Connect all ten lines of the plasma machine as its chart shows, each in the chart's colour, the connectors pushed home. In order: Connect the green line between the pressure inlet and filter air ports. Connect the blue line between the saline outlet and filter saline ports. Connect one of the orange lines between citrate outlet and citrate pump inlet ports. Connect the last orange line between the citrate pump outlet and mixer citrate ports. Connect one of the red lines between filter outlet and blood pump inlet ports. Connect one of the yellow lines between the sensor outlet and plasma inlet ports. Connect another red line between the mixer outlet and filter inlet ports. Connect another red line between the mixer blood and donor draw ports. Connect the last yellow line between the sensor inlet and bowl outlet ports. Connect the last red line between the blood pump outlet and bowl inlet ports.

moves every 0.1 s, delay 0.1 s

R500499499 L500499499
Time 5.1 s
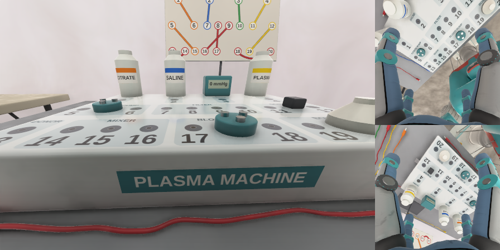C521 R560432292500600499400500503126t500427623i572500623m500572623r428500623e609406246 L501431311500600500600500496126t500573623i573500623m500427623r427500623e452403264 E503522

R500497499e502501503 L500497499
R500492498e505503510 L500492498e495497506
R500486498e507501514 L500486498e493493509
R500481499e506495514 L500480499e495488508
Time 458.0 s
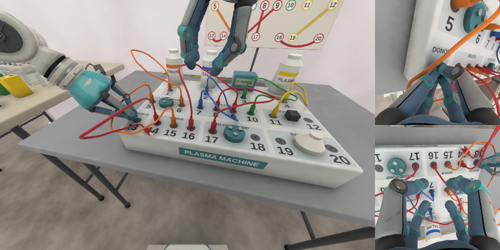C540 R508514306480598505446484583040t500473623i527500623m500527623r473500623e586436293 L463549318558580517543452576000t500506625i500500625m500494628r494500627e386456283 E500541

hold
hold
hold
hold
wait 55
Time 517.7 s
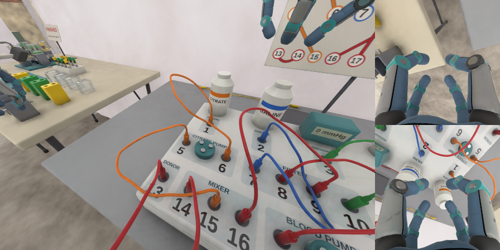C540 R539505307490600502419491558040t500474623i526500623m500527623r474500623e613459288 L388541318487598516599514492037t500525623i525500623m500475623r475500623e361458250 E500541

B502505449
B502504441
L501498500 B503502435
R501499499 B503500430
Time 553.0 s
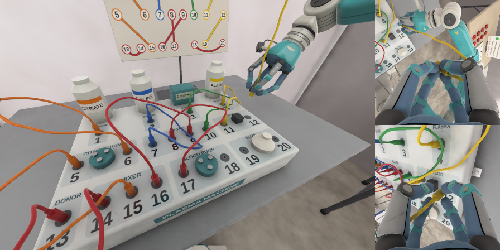C540 R549541338445581480580544458019t500483623i516500623m500516623r484500623e613481286 L534456333562579501555456571005t500514622i506500622m500496622r486500622e444433291 E500541

Rt500518489i474500483m500474483r526500483 Lt501487493r515505492
Rt500504499i495500498m500495498r505500498 Lt501487493r515505492
Rt500512494i483500490m500484491r517500490 Lt501487493r515505492
Rt500520486i471500478m500472479r528500478 Lt501487493r515505492
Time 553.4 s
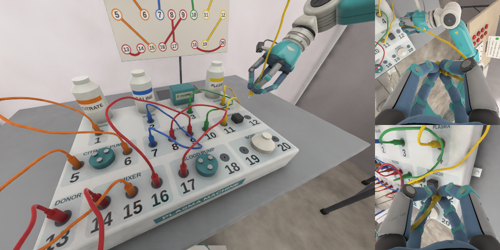C540 R549541338445581480580544458009t500488622i511500621m500511621r489500621e613481286 L534456333562579501555456571005t500514622i506500622m500496622r486500622e444433291 E500541

Rt500524482i467500472m500468473r532500472 Lt501487493r515505492
Rt500520485i471500477m500472478r529500477 Lt501487493r515505492
Rt500518488i474500480m500475481r526500481 Lt501487493r515505492
Rt500517488i475500481m500476482r525500482 Lt501487493r515505492
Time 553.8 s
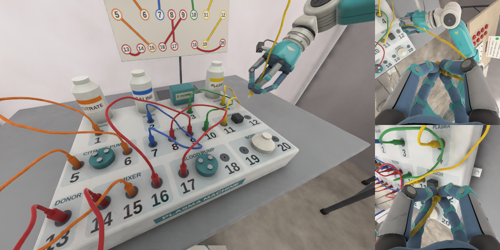C540 R549541338445581480580544458007t500490621i510500621m500510621r490500621e613481286 L534456333562579501555456571005t500514622i506500622m500496622r486500622e444433291 E500541

Rt500517489i475500482 Lt501487493r515505492
Rm500476483r524500483 Lt501487493r515505492
Rt500516489 Lt501487493r515505492
Rt500523482i467500471m500468472r532500472 Lt501487493r515505492
Rt500531471i460500453m500461454r540500454 Lt501487493r515505492
Rt500531470i460500452m500460453r540500453 Lt501487493r515505492
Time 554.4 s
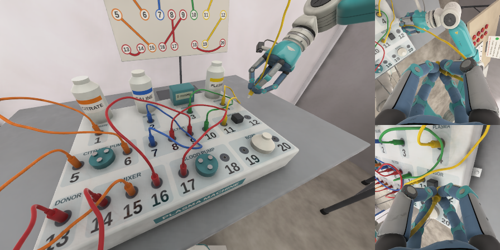C540 R549541338445581480580544458006t500490621i510500621m500510621r490500621e613481286 L534456333562579501555456571005t500514622i506500622m500496622r486500622e444433291 E500541

Lt501487492r515505492
Ri460500452 Lt501487492r515505492
Lt501487493r515505492
Lt501487493r515505492
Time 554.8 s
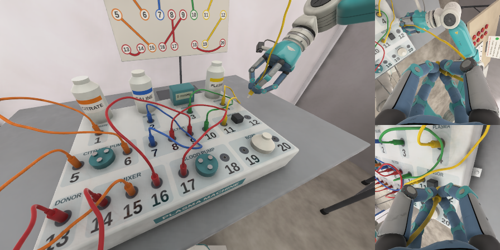C540 R549541338445581480580544458006t500490620i510500621m500510620r491500620e613481286 L534456333562579501555456571005t500514622i506500622m500496622r486500622e444433291 E500541

R500499498500500499500 L498501497t501487493r515505492
R499501495501500496500 L495507491t501487493r515505492
R497503492503500492500 L491514484t501487493r515505492
R496505488505500487500 L486521478t501487493r515505492e470500502
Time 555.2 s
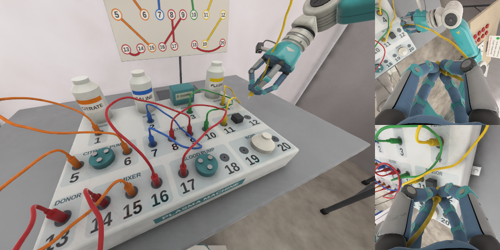C540 R549542337449584481581540458006t500490620i510500621m500510620r491500620e613480286 L532459330562579501555456571005t500514622i506500622m500496622r486500622e441433292 E500541

R496507485505501485500 L484526473t501487493r515505492
R495507485505501484500 L483528471t501487493r515505492
R495508487505500486500 L484525473t501487493r515505492
R497509490504500489500 L488520479t501487493r515505492
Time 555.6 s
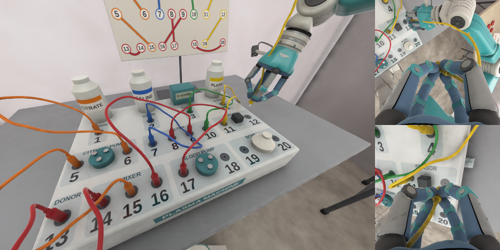C540 R548545331469594488589524460006t500490620i510500621m500510620r491500620e614475286 L526470319562579502555456571005t500514622i506500622m500496622r486500622e427433292 E500541

R498508493502500494500 L493513486499501501500t501487493r515505492
R499507497501500497500 L497505492t501487493r515505492
R500505499 Lt501487493r515505492
R501502499 Lt501487493r515505492
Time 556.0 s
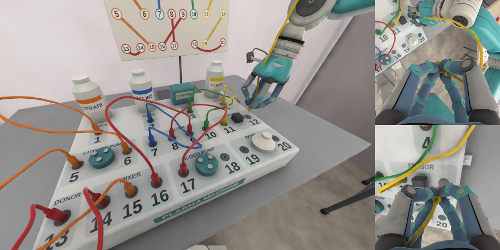C540 R547549329477597491590518461006t500490620i510500621m500510620r491500620e612474288 L523476314561579500555457571005t500514622i506500622m500496622r486500622e421434292 E500541

L500498499t501487493r515505492
Rt500530472i460500451m500460452 Lt501487493r515505492
Lt501487493r515505492
R500499499 Lt501487493r515505492
R500501499501500497500 Lt501487492r515505491
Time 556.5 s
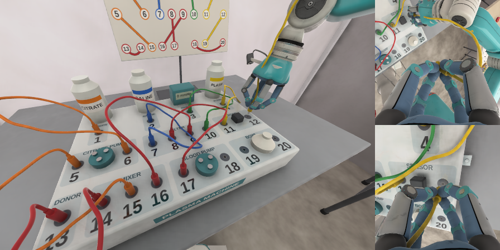C540 R548550329477597491590518461006t500490620i510500621m500510620r491500620e612474288 L523475314561579500555457571005t500514622i506500622m500496622r486500622e421434292 E500541

R500503498502500496500 Lt501487492r515505491
R499503498503500496500 Lt501487493r515505492
R499504499502500497500 Lt501488493r515505492
R499505499 Lt501488493r515505492
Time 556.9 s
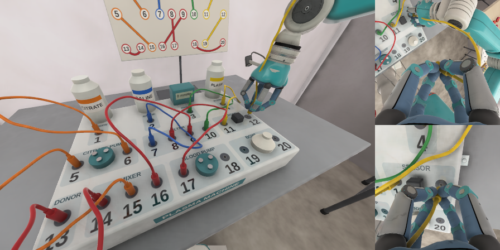C540 R548552329482598494591514461006t500490620i510500621m500510620r491500620e611474288 L523475314561579500555457571005t500514622i506500622m500496622r486500622e421434292 E500541

R500506499 Lt501488493r516505492
R501505499 Lt501488493r516505492
R500504499 Lt501488493r516505491
Lt501488493r516505491
